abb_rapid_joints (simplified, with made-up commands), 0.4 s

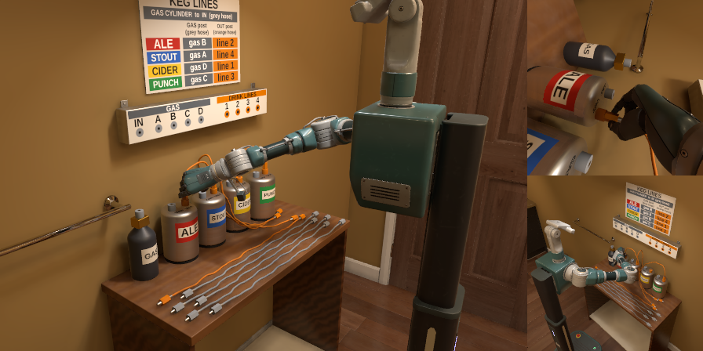R joints 72 35 -91 88 18 -33 2, 708 -50 219, 77 -26 -58, 33 94 1, 4, tips 12 35 123, 16 61 124, 7 46 62, -10 44 56, -22 42 50. Torso joints 785. Base. Camera -151 961 727, 46 -83 -32, -87 -49 1
MoveAbsJ [71.6,34.9,-90.8,88.1,17.6,-33.1,1.5], v10, fine, tool0;
g_MoveTo 3.6;
Set_thumb [12.5,34.9,123.3];
Set_index [15.5,61.3,124.2];
Set_middle [6.8,45.6,62.1];
Set_ring [-9.8,43.7,55.8];
Set_little [-21.9,42.0,50.5];
Set_torso [785.5];
Set_base [0.0,0.0,0.0];

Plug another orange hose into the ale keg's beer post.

MoveAbsJ [71.8,34.8,-91.5,87.8,18.7,-33.7,1.1], v20, fine, tool0;
g_MoveTo 5.2;
Set_thumb [12.4,33.8,123.4];
Set_index [15.5,62.4,124.3];
Set_middle [6.8,45.7,62.1];
Set_ring [-10.0,43.6,55.0];
Set_little [-22.3,41.9,50.9];
Set_base [-0.1,-0.1,0.0];
